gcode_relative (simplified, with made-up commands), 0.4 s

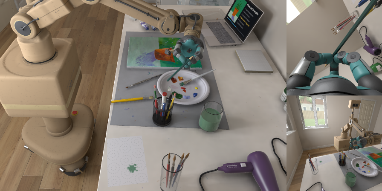R 714 -308 279, -20 -96 -19, 89 -10 -45, 3, tips 0 -14 109, 10 6 111, -9 5 111. Camera 560 -1014 788, 0 72 -69, 100 2 1

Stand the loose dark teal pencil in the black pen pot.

G91 G1 X13.6 Y-23.6 Z-2.4 A-13.6 B-6.4 C-1.4 S0.0
